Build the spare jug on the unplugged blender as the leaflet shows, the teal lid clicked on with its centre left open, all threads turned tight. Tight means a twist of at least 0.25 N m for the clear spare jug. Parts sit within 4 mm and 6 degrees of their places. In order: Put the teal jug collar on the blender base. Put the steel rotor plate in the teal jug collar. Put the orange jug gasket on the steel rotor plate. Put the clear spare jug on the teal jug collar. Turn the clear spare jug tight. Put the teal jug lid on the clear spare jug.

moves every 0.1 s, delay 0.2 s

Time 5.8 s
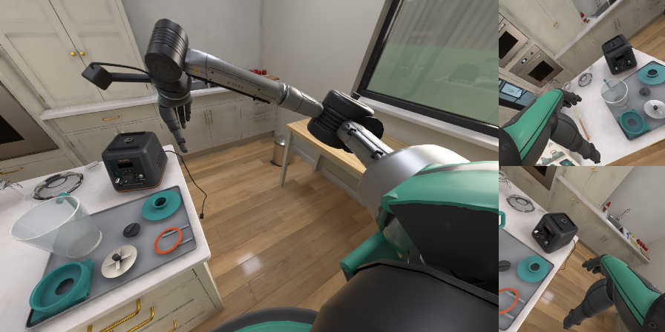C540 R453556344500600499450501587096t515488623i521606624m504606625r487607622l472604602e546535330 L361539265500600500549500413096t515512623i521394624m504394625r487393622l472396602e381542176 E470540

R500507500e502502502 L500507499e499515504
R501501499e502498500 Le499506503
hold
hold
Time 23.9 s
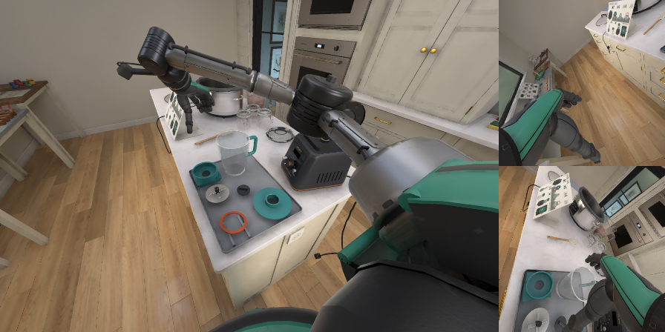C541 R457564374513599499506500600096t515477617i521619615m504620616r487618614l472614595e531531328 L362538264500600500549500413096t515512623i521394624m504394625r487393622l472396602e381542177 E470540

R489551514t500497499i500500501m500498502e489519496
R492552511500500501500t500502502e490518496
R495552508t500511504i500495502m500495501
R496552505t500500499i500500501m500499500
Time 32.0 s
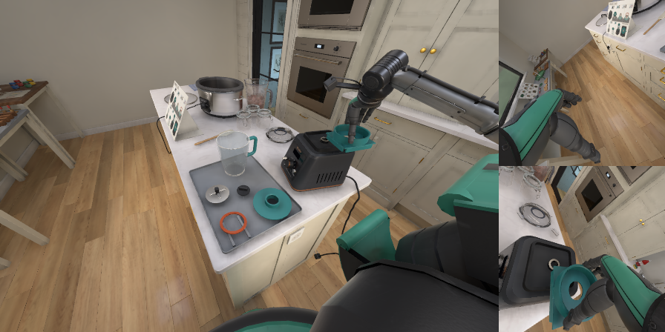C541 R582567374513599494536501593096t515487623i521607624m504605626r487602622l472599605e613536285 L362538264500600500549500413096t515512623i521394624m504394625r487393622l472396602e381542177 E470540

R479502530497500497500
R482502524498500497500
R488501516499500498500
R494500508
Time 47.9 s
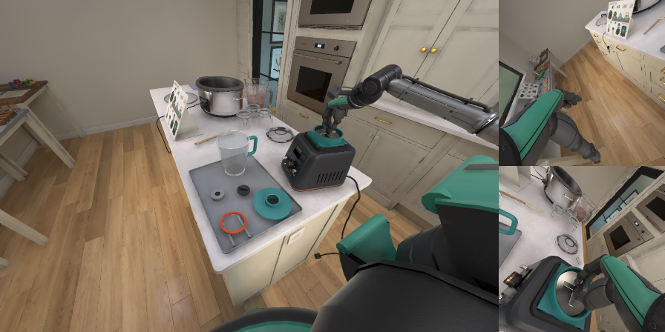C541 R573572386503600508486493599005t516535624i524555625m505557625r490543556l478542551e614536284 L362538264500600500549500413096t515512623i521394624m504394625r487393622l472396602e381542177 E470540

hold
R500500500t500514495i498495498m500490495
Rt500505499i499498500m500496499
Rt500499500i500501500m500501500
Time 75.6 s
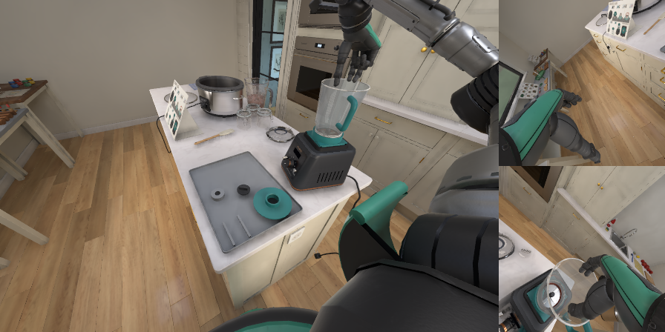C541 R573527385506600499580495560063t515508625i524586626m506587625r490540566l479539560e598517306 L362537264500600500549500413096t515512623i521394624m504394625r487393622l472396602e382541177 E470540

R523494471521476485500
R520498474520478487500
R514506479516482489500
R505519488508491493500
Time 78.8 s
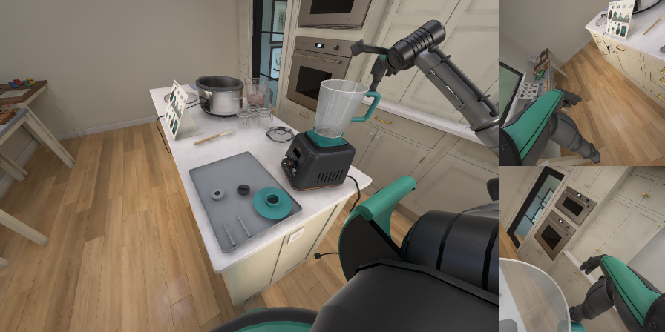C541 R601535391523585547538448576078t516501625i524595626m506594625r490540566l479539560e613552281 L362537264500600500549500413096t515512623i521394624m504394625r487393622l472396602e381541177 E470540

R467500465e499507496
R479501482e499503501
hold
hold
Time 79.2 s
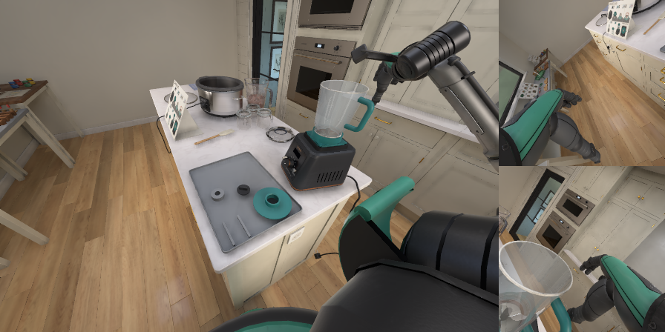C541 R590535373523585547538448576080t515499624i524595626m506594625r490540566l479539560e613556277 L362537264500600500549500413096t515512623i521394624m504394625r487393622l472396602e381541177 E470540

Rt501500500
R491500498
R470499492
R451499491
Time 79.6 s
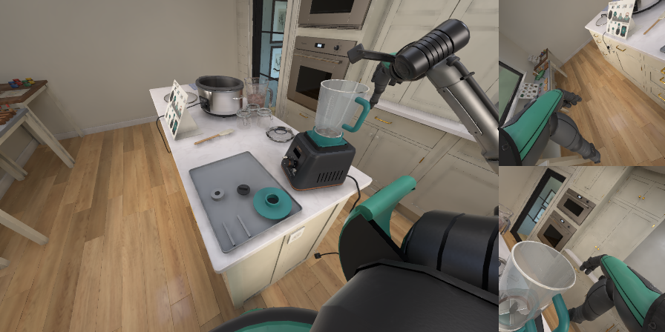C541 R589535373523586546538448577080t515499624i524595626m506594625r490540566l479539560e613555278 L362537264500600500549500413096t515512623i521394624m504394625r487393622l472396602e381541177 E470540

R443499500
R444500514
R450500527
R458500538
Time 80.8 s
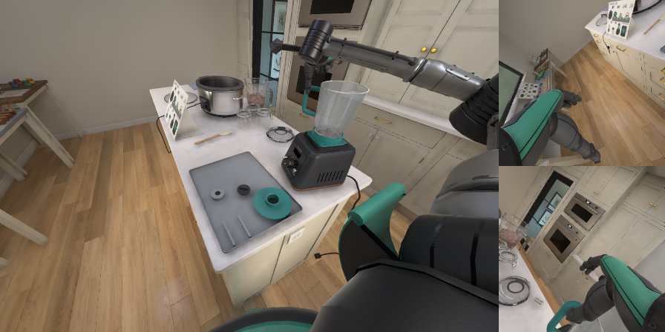C541 R557536411523586545539450577081t515498624i524595626m506594625r490540566l479539560e595520309 L362537264500600500549500413096t515512623i521394624m504394625r487393622l472396602e382541177 E470540

R559500512
R560500499t500502500
R557500485
R551500472
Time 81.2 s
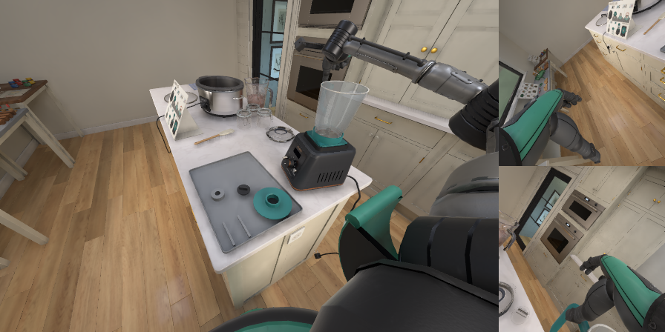C541 R579536420523586545539449577081t516499624i524595626m506594625r490540566l479539560e601526304 L362537264500600500549500413096t515512623i521394624m504394625r487393622l472396602e382541177 E470540

R543501461
R532501453t499500500e519542464
R519501447e513543466 Le500503501
R506501448
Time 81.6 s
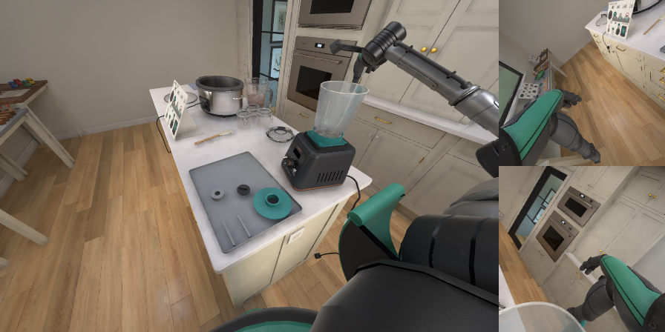C541 R598536407523586546538448577079t516500624i524595626m506594625r490540566l479539560e611541290 L362537264500600500549500413096t515512623i521394624m504394625r487393622l472396602e381541177 E470540

R497501455t499499500
R492500465
R490499474
R492494484
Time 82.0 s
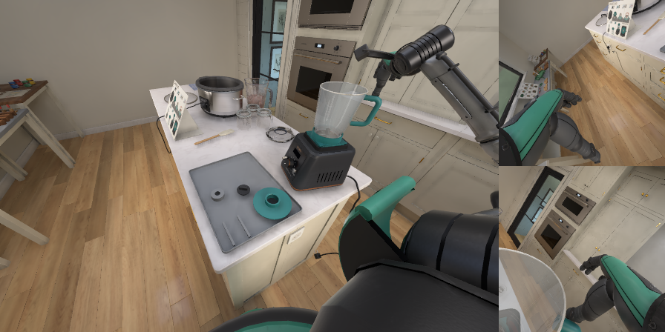C541 R600536387523585547538448576079t515500624i524595626m506594625r490540566l479539560e613553279 L362538264500600500549500413096t515512623i521394624m504394625r487393622l472396602e381542177 E470540

R499484498t500499500
R502475508498498500500e497487518
R495476508494494501500
R483483505489488502500t500504500i500497500m500496500
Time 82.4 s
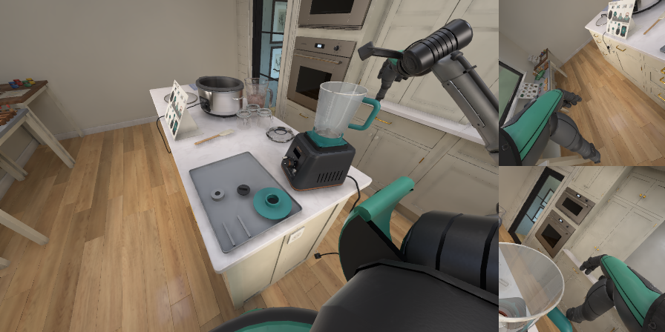C541 R599532383523586546538448577080t515499624i524595626m506594625r490540566l479539560e613551281 L362537264500600500549500413096t515512623i521394624m504394625r487393622l472396602e381542177 E470540

R473495505484481502500i500496500
R467503505481477503500i500499500m500499500
R465508506479475503500t500513501i500495501m500494500r500500498l500500498
R465508506479476503500t500501500i500499500m500499500r500501500l501500500
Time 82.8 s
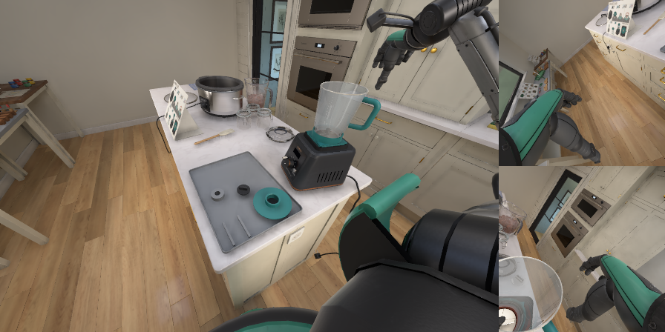C541 R590527385512594533521465591074t515502624i524591626m506591625r490540566l479539560e611542289 L362537264500600500549500413096t515512623i521394624m504394625r487393622l472396602e381542177 E470540

R468508506481478503500t500498500r500500501
R474506505485482503500m500503500r500500501l500500501
R483504503491489502500
R491502501495494501500m500501500
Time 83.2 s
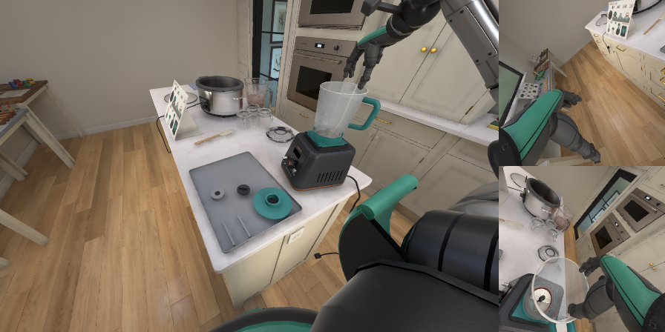C541 R576531386502600506490494599070t515505625i524590626m506589625r490540566l479539560e607531297 L362537264500600500549500413096t515512623i521394624m504394625r487393622l472396602e381542177 E470540

hold
hold
hold
hold
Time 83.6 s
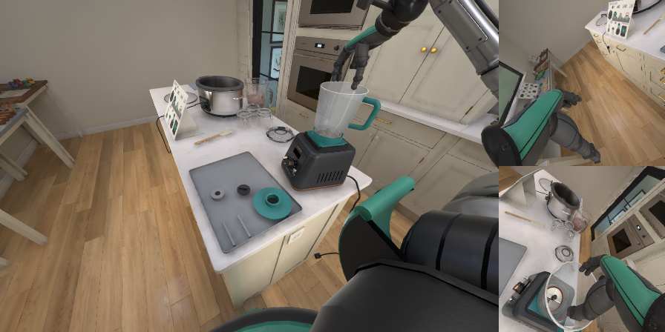C541 R572531386500600500481500598072t515503625i524590626m506590625r490540566l479539560e606529298 L362537264500600500549500413096t515512623i521394624m504394625r487393622l472396602e381542177 E470540

hold
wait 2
R502509499
R503519499
R503525499
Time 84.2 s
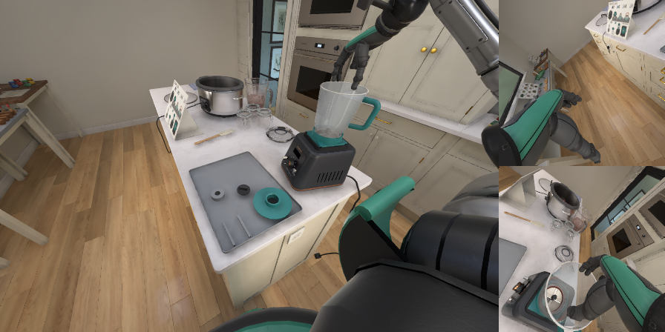C541 R572532386500600500482500598072t515503625i524590626m506590625r490540566l479539560e607530298 L362537264500600500549500413096t515512623i521394624m504394625r487393622l472396602e381542177 E470540

R502525500
R500519500
R499511500t500496500i500503500m500504500
R500505500t500491500i500509500m500509500
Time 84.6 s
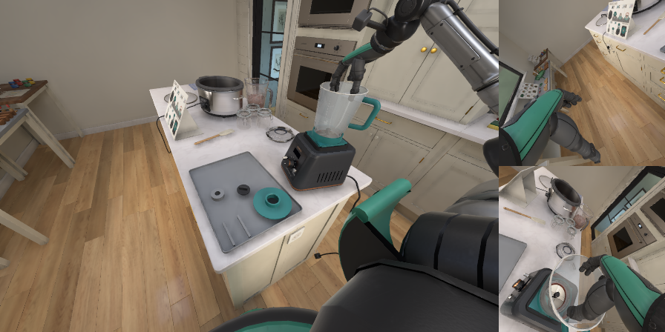C541 R573542386500600500482500598072t515503625i524590626m506590625r490540566l479539560e608534295 L362537264500600500549500413096t515512623i521394624m504394625r487393622l472396602e381542177 E470540

R500503500t500486499i500511500m500514500
R500502500t500489498i500509499m500512500
R500503500t500491497i500506498m500513499
Rt501488497m500513498
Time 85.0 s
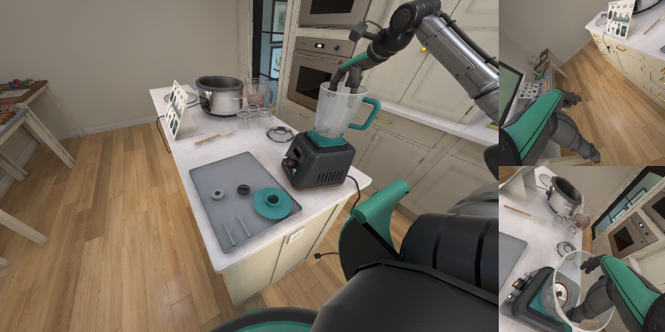C541 R573544386500600500482500598088t515497625i524602626m506597626r490540566l479539560e609535294 L362537264500600500549500413096t515512623i521394624m504394625r487393622l472396602e381542177 E470540

R500504501500501500500t501486496m500514497
R500503501500505500500t501484496m500515497
R500502501499511500500t502483495m500517497
R500502501500518500500t503481494m500518496
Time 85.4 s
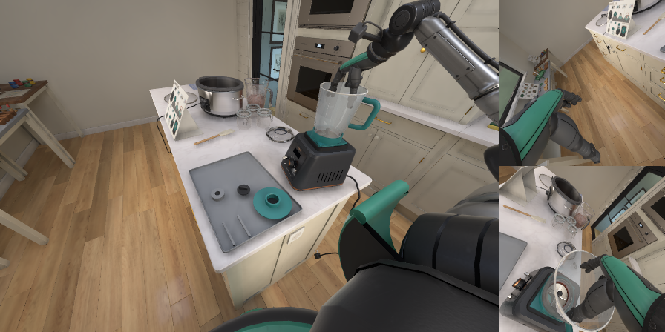C541 R573544386500600500483500599088t513497625i524601626m506599627r490540566l479539560e609535294 L362537264500600500549500413096t515512623i521394624m504394625r487393622l472396602e381542177 E470540

R500502501500523500500t504479492m500519495
R499502501499525500500t503478492m499520494
R499502501500526500500t505477492m499521494
R499502501500526500500m498522494
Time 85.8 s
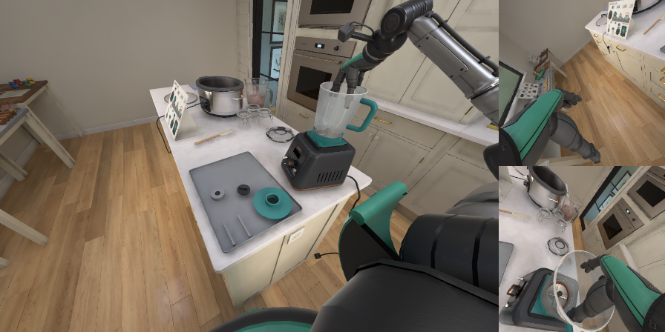C541 R573544386500600500510500599089t514497625i524601626m507600627r490540566l479539560e608534296 L362537264500600500549500413096t515512623i521394624m504394625r487393622l472396602e381542177 E470540

R499502501499525500500t506476492m498523493
R499502501499521500500t510475491m497523492
R500502500500517500500t509474491m496523492
R501501499500511501500t511472490m495523491
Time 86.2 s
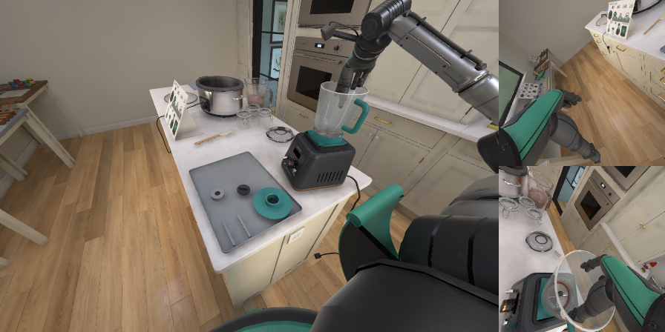C541 R572545386500600500543500590088t508498625i524601626m509602627r490540566l479539560e606530299 L362537264500600500549500413096t515512623i521394624m504394625r487393622l472396602e381542177 E470540

R501501499t514471489m494524491
Rt514470489m494524491
R501501499500504500500t514469488m493525491
Rt510483496i500501500m492512496
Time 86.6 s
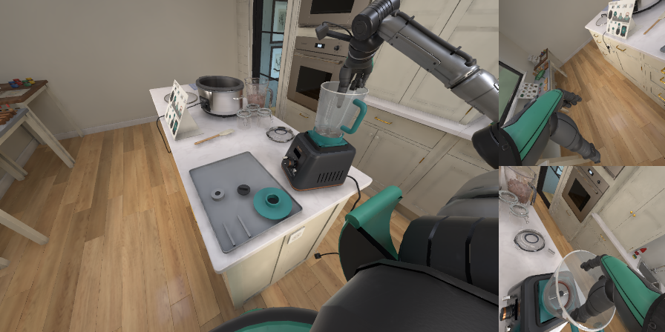C541 R572545386500600500551500586088t507499625i524601626m511602626r490540566l479539560e605530300 L362537264500600500549500413096t515512623i521394624m504394625r487393622l472396602e381542177 E470540

Rt509498499i500495500m495497499
Rt508503500i500491500m495490500
R501501500t507499499i500490499m497495500
Rt502502499i500498499m500495500
Rt501500500m500499500
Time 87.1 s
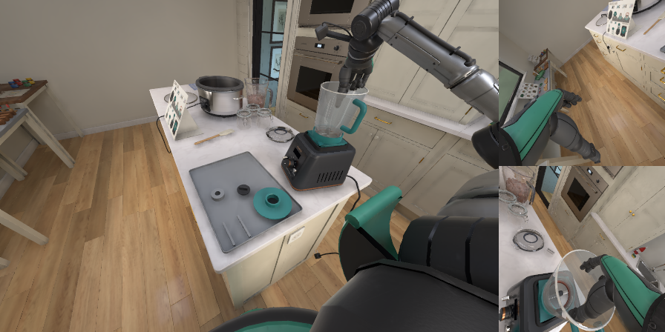C541 R573545386500600500553500585079t514501625i524594626m506596625r490540566l479539560e605529300 L362537264500600500549500413096t515512623i521394624m504394625r487393622l472396602e381542177 E470540

Rt501517501i500493501m500490500r500500498l500500499
Rt502533497i499483500m500483498r500500497l501500497
R500498500t502532496i499483500m500484498r500500497
R500489500500499500500t499486499i500506499m500506500r500500501l500500501
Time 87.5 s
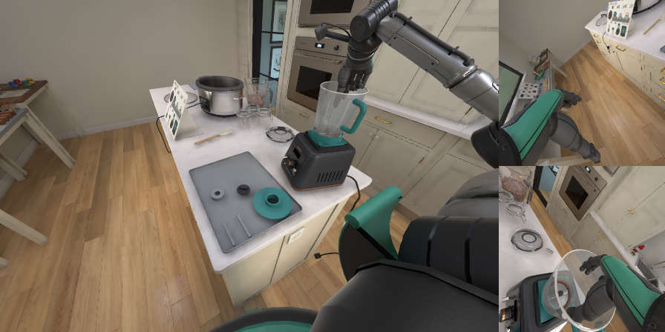C541 R573545386500600500554500584063t515510625i524588626m506588625r490540565l478539559e605529300 L362537264500600500549500413096t515512623i521394624m504394625r487393622l472396602e381542177 E470540

R500478499l500500502
R500470499500498500500
R500467499500498500500t500491500r500500501
R500474500500498500500
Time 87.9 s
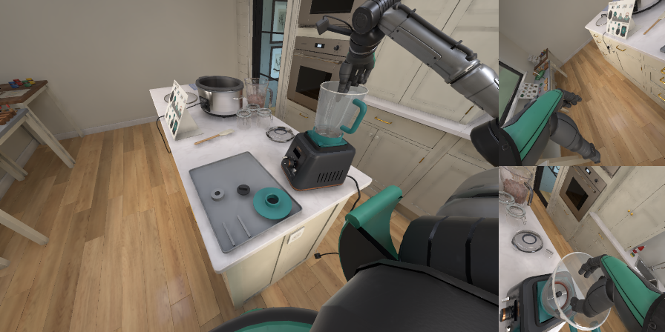C541 R573539386500600500553500585066t515508624i523589625m506589625r490540565l479539559e603527302 L362537264500600500549500413096t515512623i521394624m504394625r487393622l472396602e381542177 E470540

R500485500
R500493500
hold
hold
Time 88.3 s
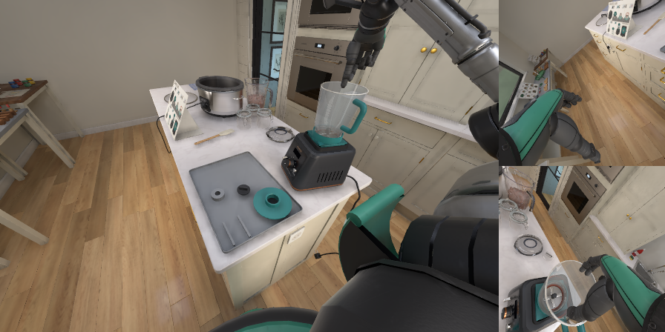C541 R573530386500600500551500586072t515503624i523590625m506590625r490540566l479539559e602524303 L362537264500600500549500413096t515512623i521394624m504394625r487393622l472396602e381542177 E470540

hold
R490498496500498500500
R477495492500496500500
R464492488501494500500
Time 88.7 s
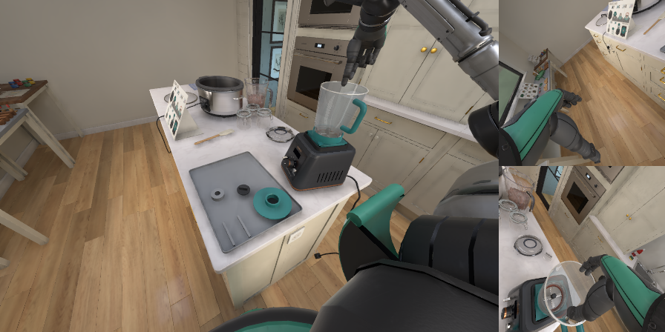C541 R571529385500600500550500586072t515503624i523590625m506590625r490540566l479539559e601524303 L362537264500600500549500413096t515512623i521394624m504394625r487393622l472396602e381542177 E470540

R455491485500492500500
R451496482500491500500
R451503480500490500500e494492504
R456516478500489500500e499497500
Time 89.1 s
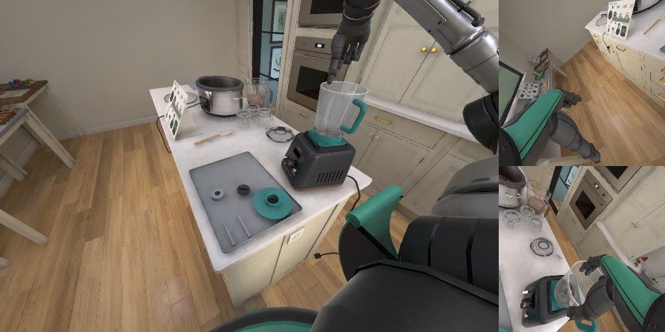C541 R554527379500600501541499591072t515503624i523590625m506590625r490540566l479539559e598521306 L362537264500600500549500413096t515512623i521394624m504394625r487393622l472396602e381542177 E470540

R463528478500488500500
R473539479499489501500
R482546481499490501500
R488550482499491500500
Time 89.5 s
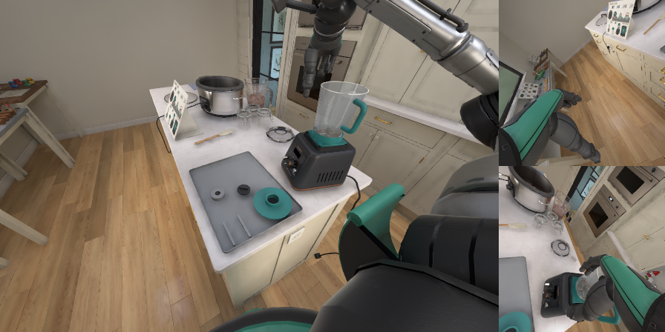C541 R537537370501600501525499597072t515503624i523590625m506590625r490540566l479539559e599522306 L362537264500600500549500413096t515512623i521394624m504394625r487393622l472396602e381541177 E470540

R490551482500491500500
R490551482500491501500
R490551483500491501500
R491551483500492500500
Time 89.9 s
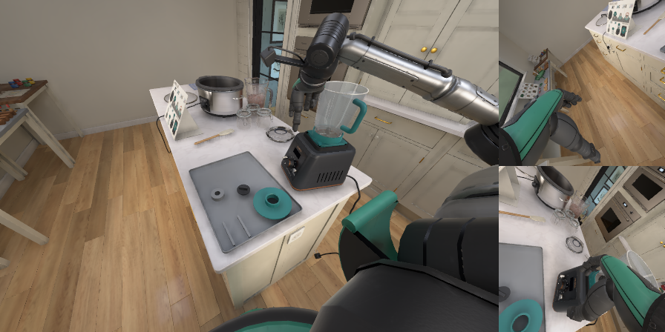C541 R532559362500600501512499599072t515503624i523590625m506590625r490540566l479539559e604530300 L362537264500600500549500413096t515512623i521394624m504394625r487393622l472396602e381541177 E470540

R491551483499492500500
R490551483499491500500
R490551483500491500500
R490551482500491500500
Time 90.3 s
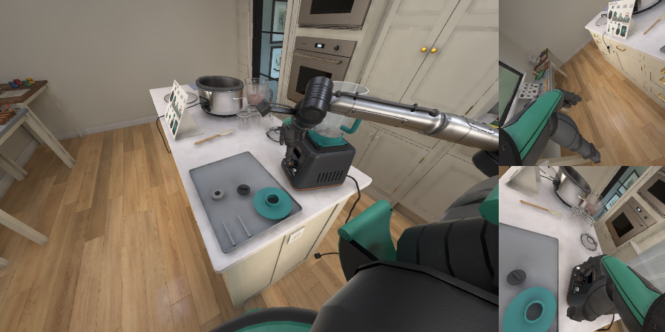C541 R528581355501600500499500600072t515503624i523590625m506591625r490540566l479539559e607535296 L362537264500600500549500413096t515512623i521394624m504394625r487393622l472396602e381541177 E470540

R490550482500492501500
R491547484500492501500
R492544486500493500500
R495538491501495500500
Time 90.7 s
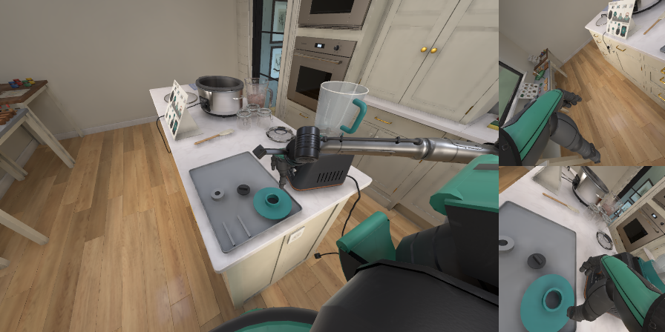C541 R524602347500600500487500599072t515503624i523590625m506591625r490540566l479539559e607536297 L362537264500600500549500413096t515512623i521394624m504394625r487393622l472396602e381541177 E470540

R497530495
R499520498
R500512500500500500500
hold
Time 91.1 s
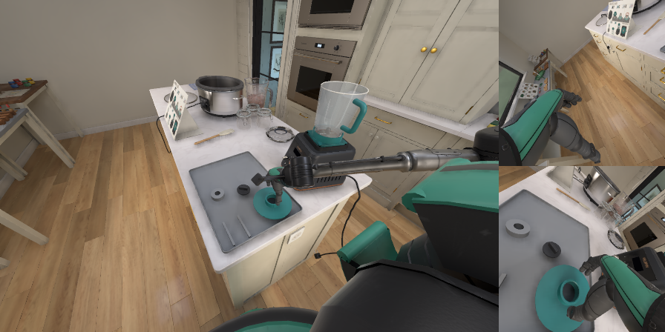C541 R522615345500600501483499598072t515503624i523590625m506590625r490540566l479539559e605537300 L362537264500600500549500413096t515512623i521394624m504394625r487393622l472396602e381541177 E470540

hold
hold
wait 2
R500509499
R500517499499500500500
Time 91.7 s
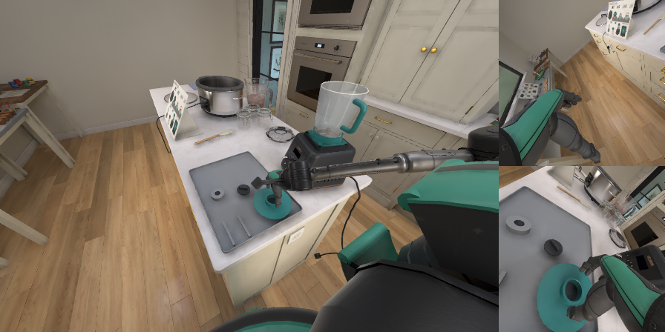C541 R522617345500600501483499598072t515503624i523590625m506590625r490540566l479539559e605537300 L362537264500600500549500413096t515512623i521394624m504394625r487393622l472396602e381541177 E470540

R500516499
R500510499
R501505500
hold
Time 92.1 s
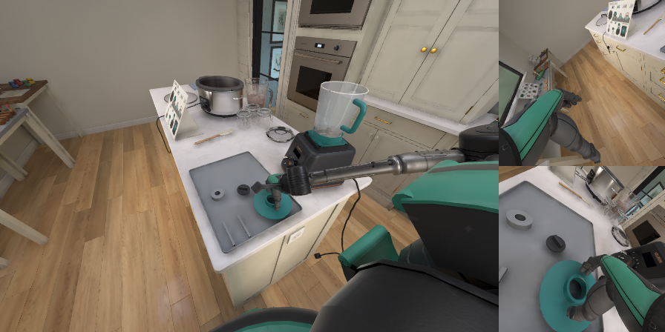C541 R522622344500600500482500598072t515503624i523590625m506591625r490540566l479539559e603538303 L362537264500600500549500413096t515512623i521394624m504394625r487393622l472396602e381541177 E470540

hold
hold
Rt500503500i500496500m500497500
Rt500509500i500490500m500491500
Rt500513500i500487500m500488500
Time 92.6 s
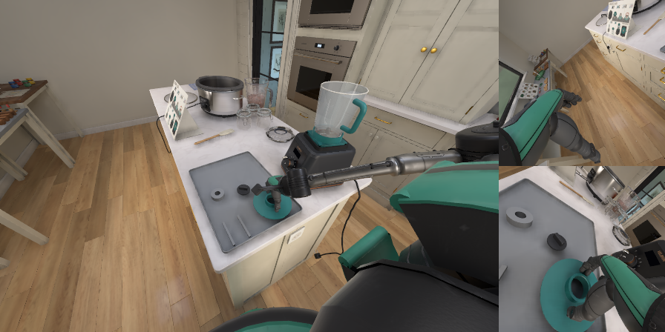C541 R523623344500600500483500598071t515503624i523589625m506590625r490540566l479539559e603538303 L362537264500600500549500413096t515512623i521394624m504394625r487393622l472396602e381541177 E470540

Rt500512500i500487500m500488500
Rt500511500i500488500m500488500
Rt500504500i500498500m500499500
Rt501519497i499493499m500495498r500501498l500501498
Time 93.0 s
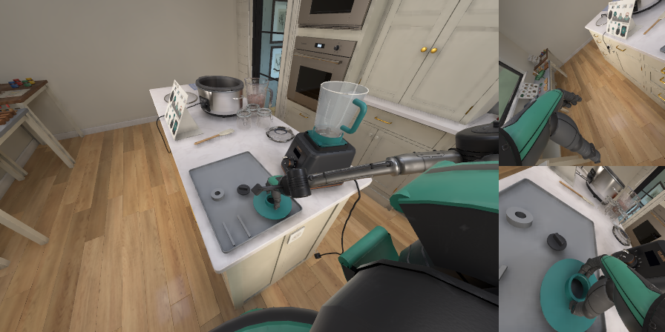C541 R523623344500600500483500598049t515513625i524577625m506577625r490540566l479539559e603538303 L362537264500600500549500413096t515512623i521394624m504394625r487393622l472396602e381541177 E470540

Rt503533492i498487497m500490496r500500497l501500497
Rt503536491i498483497m500486496l501500497
Rt504536490i498479496m500482495r500500497l501500498
R500498500r500500497l500500498
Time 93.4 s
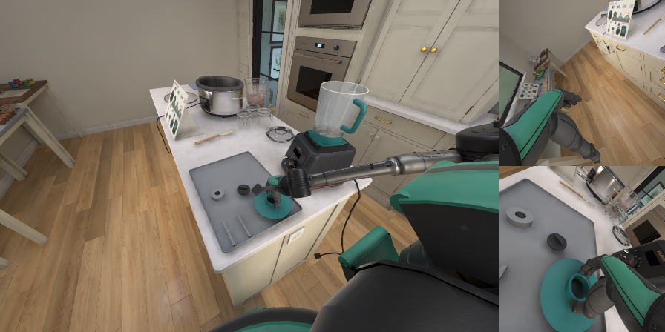C541 R523623344500600500483500598047t515516624i524578625m506577625r491540563l479539557e603538303 L362537264500600500549500413096t515512623i521394624m504394625r487393622l472396602e381541177 E470540

R500488500l500500498
R499476501t504537489r500500497l500500498
R499466505500501500500
R498459509r499501497l500501498
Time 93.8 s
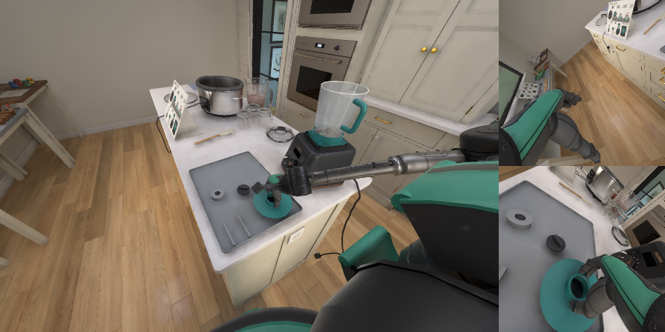C541 R522618345500600500483500598047t515515625i524577625m507577625r491540560l479539554e604537301 L362537264500600500549500413096t515512623i521394624m504394625r487393622l472396602e381541177 E470540

R497453514500501500500
R497450517500502500500
R497448519500502500500m499483495r500501499l500501499
R497448520500502500500
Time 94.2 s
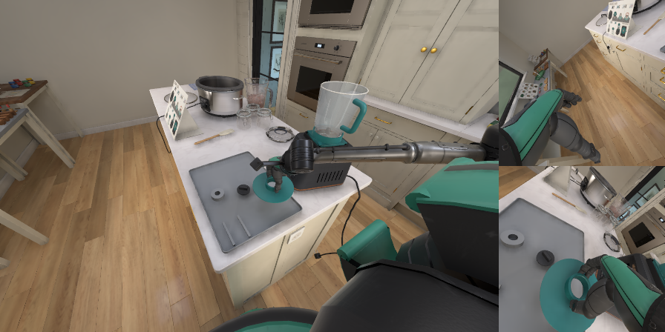C541 R522599350500600500485500599047t515516624i524578626m507577625r490541558l478540552e606536299 L362537264500600500549500413096t515512623i521394624m504394625r487393622l472396602e381541177 E470540

R496448520500502500500
R496448519500502500500i498479495r500501499l500501499
R497448519500503500500
R497449519e488485512
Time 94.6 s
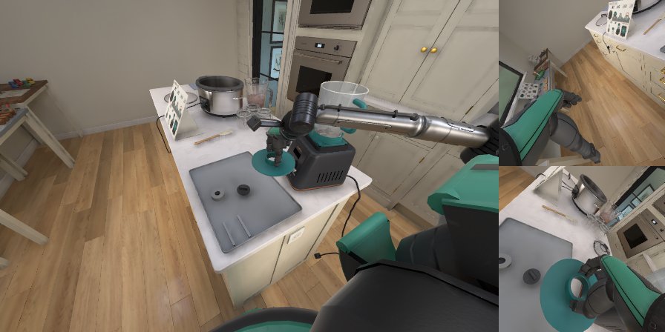C541 R520577359500600500488500599047t515516624i524578626m506577625r490542557l478541551e603532302 L362537264500600500549500413096t515512623i521394624m504394625r487393622l472396602e381541177 E470540

R497448519500502500500e485482513
R497448520500502500500e484482514
R499450520500502500500e483482513
R501449520500503500500
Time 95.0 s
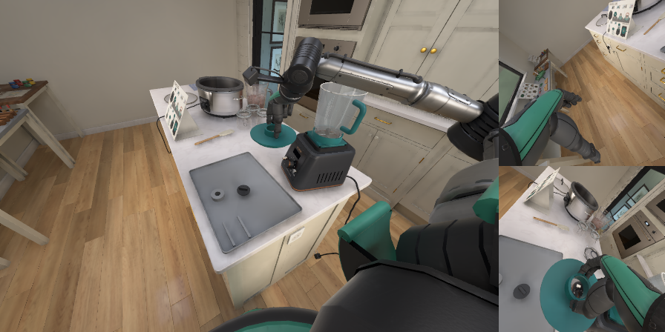C541 R519556367500600499491501600047t515516624i524578625m506577625r490542556l478542551e598526308 L362538264500600500549500413096t515512623i521394624m504394625r487393622l472396602e381542177 E470540

R510451521500503500500
R520456521500503500500
R532464521
R541473520501502500500
